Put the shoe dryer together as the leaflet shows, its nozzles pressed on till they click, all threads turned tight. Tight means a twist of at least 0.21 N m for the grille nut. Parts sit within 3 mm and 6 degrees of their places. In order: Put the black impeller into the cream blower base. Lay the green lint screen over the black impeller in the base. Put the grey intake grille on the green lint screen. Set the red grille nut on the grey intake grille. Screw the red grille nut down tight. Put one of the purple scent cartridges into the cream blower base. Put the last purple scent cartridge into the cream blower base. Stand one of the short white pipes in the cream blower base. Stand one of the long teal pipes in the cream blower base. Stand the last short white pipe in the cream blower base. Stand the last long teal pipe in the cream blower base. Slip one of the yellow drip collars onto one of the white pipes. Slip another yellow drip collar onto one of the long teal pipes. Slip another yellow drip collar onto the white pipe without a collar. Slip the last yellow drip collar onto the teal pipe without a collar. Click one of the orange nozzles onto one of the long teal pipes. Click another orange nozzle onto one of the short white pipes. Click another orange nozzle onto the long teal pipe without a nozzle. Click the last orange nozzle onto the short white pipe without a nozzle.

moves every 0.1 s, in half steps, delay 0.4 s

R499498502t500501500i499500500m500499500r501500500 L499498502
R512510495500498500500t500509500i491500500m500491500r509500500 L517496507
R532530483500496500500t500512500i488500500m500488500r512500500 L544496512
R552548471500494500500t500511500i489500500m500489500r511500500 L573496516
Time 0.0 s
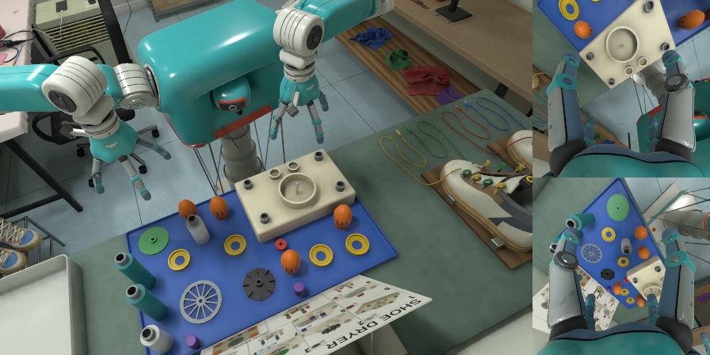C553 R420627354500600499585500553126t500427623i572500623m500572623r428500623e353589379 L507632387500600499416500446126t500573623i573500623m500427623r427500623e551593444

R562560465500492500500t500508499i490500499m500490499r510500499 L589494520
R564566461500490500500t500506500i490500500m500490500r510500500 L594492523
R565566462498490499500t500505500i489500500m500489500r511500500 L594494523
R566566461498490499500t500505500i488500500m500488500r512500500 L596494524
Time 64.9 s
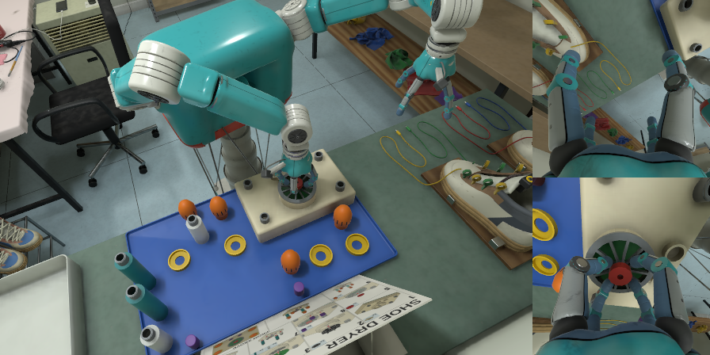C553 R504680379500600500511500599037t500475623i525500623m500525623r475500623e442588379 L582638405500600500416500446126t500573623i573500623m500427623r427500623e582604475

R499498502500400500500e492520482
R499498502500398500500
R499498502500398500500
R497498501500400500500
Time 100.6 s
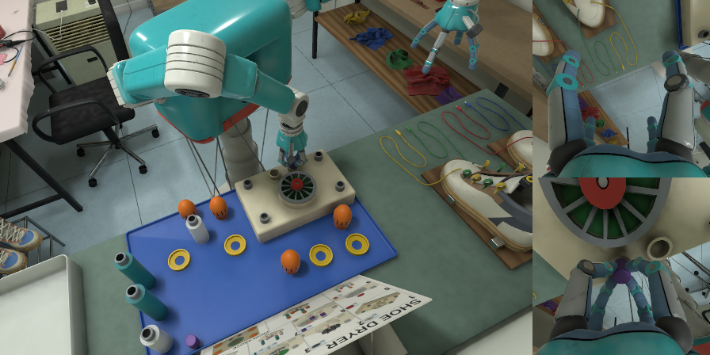C553 R503684402501600501435500576018t500484622i516500622m500516622r485500622e463579369 L596622426500600500428500431126t500573623i573500623m500427623r427500623e583597491

R496508498
R496498500
R496498500
hold
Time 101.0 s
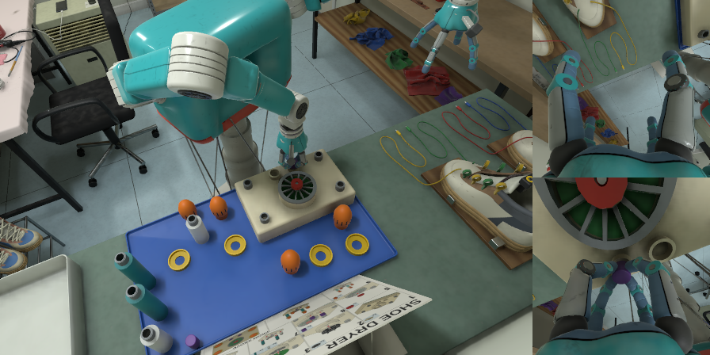C553 R503685402501600501435501576018t500484621i516500622m500516622r485500622e464580369 L596622426500600499428500431126t500573623i573500623m500427623r427500623e583597491

hold
hold
R496496500t500519489i473500482m500472481r529500481
R496494498t500507497i490500495m500489495r511500495
Rt500499500i501500500m500501500r499500500
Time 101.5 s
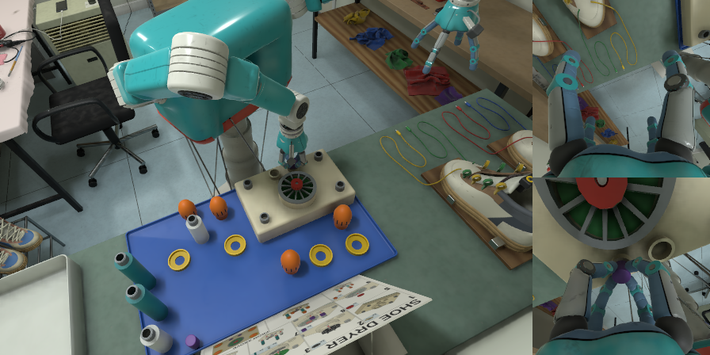C553 R503685402501600501435500576018t500484622i516500622m500516622r485500622e464580369 L596623425500600500428500431126t500573623i573500623m500427623r427500623e583597491

Rt500498500i502500500m500502500r498500500
R497496501t500497500i503500500m500502500r498500500
R498492499t500497499i503500499m500503499r497500499
R496468495t500491500i508500500m500510500r489500499
R490440485i508500501r488500499
R478428465t500494501i507500501r491500500
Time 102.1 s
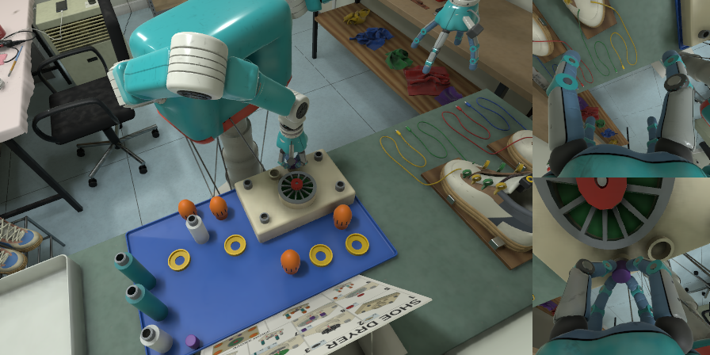C553 R503685402501600501435500576023t500482622i518500622m500518623r482500623e463580368 L596623425500600500428500431126t500573623i573500623m500427623r427500623e583597491

R465430443500498500500r497500500
R455446426500496500500
R449464416
R448480411500498500500
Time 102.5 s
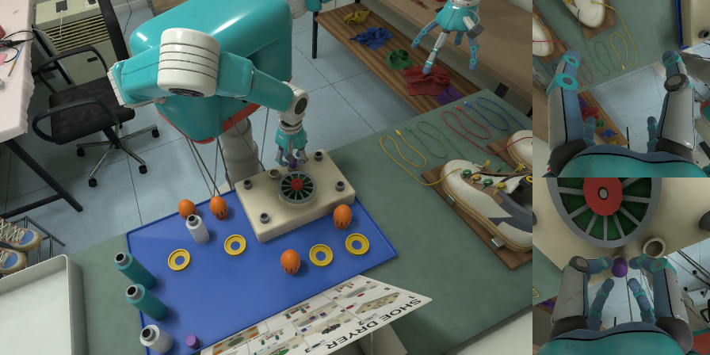C553 R502678400501600501435500576038t500474622i524500622m500525623r474500623e459576367 L596623425500600500428500431126t500573623i573500623m500427623r427500623e583597491

R446492410500496500500
R444500409
R446506410498498499500e425514471
R446510410497496501500
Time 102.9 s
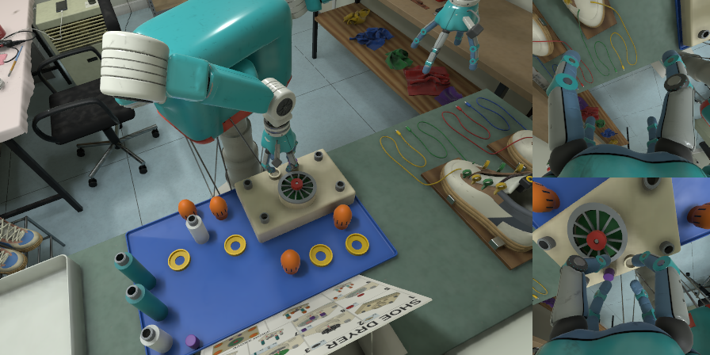C553 R493667385501600501434500575043t500472623i528500623m500528623r470500623e440571357 L596623425500600500428500431126t500573623i573500623m500427623r427500623e583597491

R446512410
R448516411500498500500
R448518411500496500500e433542478
R448518411
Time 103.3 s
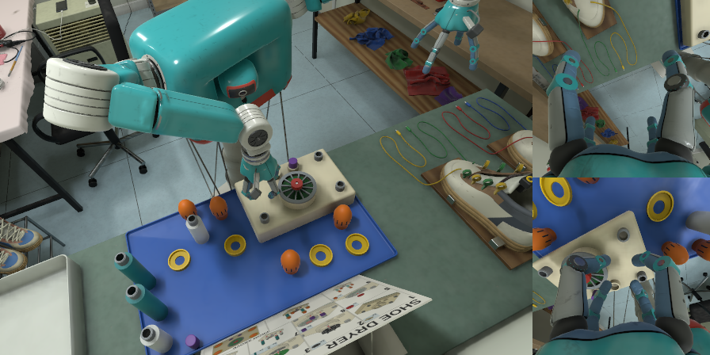C553 R482667364501600501432500573043t500472623i528500623m500528623r470500623e422574348 L596622425500600500428500431126t500573623i573500623m500427623r427500623e583597491

R446520410498498499500
R447520413498496499500
R447522413
R448524411499498502500e468536492
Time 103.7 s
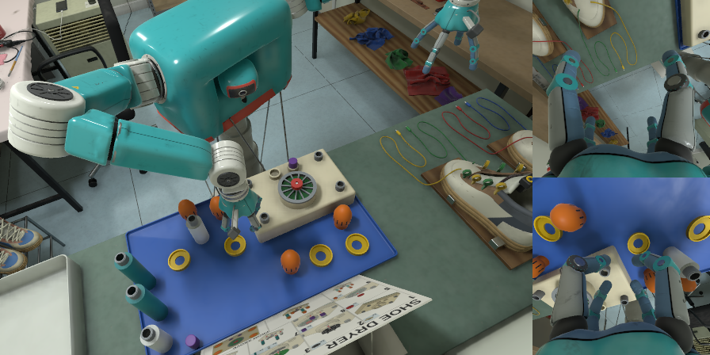C553 R470670344501600501430500571043t500472623i528500623m500528623r470500623e406581343 L596623425500600500428500431126t500573623i573500623m500427623r427500623e583597491

R447524413499498502500
R449526414498496499500
R450528415
R450532415498498499500
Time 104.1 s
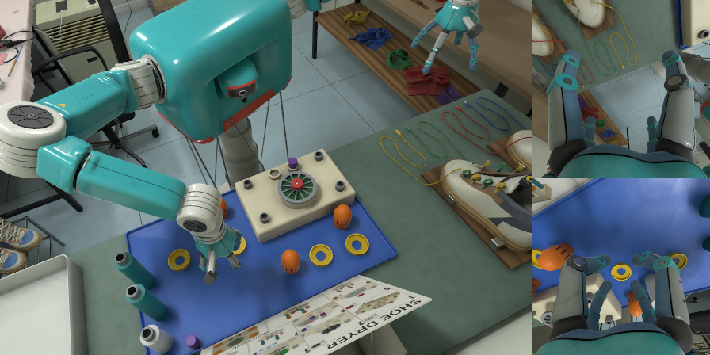C553 R459675323501600500429501570043t500472623i528500623m500528623r470500623e396588341 L596623425500600500428500431126t500573623i573500623m500427623r427500623e583597491

R453536418500496500500
R462540435
R472540455
R484524478
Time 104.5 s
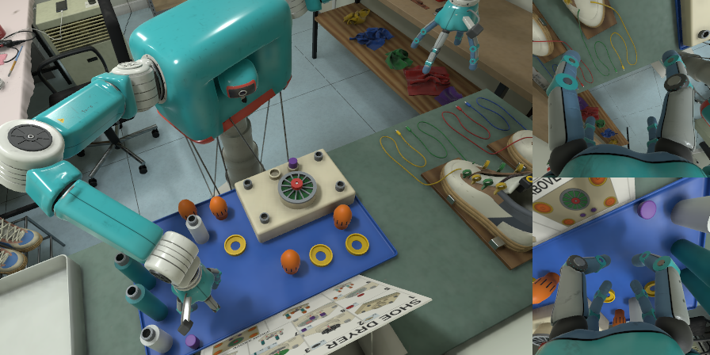C553 R447682304501600500427501569043t500472623i528500623m500528623r470500623e392596339 L596623425500600500428500431126t500573623i573500623m500427623r427500623e583597491

hold
hold
hold
R501512498497500501500t500503500i497500500m500496500r503500500
